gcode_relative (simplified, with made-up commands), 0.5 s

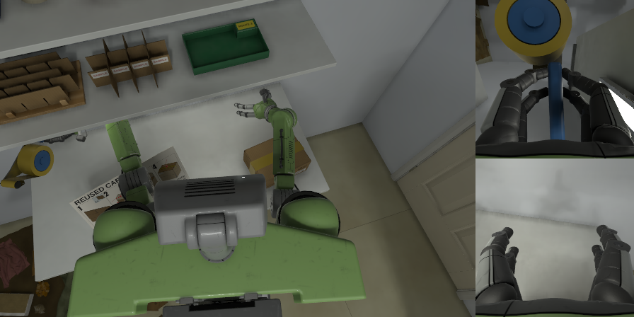R 703 -147 240, 74 36 -57, 44 -90 0, 126, tips 19 -74 146, 18 74 146, -18 74 147, -18 -74 146. L 511 622 386, -34 94 -3, -1 3 100, 15, tips 18 15 146, 18 -16 145, -18 -15 145, -18 16 146. Base. Camera -61 -22 1335, 42 -4 -91, -6 -100 1

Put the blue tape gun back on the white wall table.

T1 G91 G1 X-0.1 Y-0.4 Z0.0
T2 G91 G1 X0.0 Y0.0 Z0.0 A0.0 B0.0 C0.0 S0.6
M100 (base) 29.8 79.1 -2.3
